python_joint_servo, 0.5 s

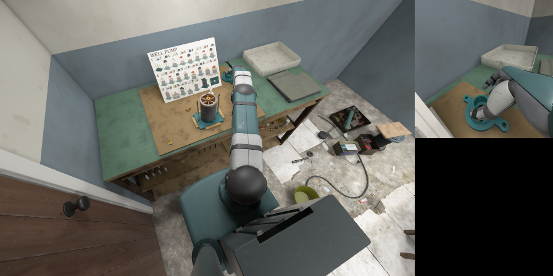R joints 30 83 34 7 58, 824 -401 79, 67 20 -71, 29 -96 0, 38, tips 15 10 125, 15 83 126, 6 44 75. Torso joints 692. Base. Head -24 60. Camera 1 145 797, 46 -21 -86, -41 -91 0
arm.servo_j([0.526, 1.453, 0.599, 0.126, 1.020])
arm.gripper.move(0.038)
arm.move_thumb(0.015, 0.010, 0.125)
arm.move_index(0.015, 0.083, 0.126)
arm.move_middle(0.006, 0.044, 0.075)
torso.move(0.692)
base.move(0.000, 0.000, 0.000)
head.move(-0.425, 1.042)

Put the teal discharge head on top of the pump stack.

arm.servo_j([0.524, 1.528, 0.525, 0.125, 1.020])
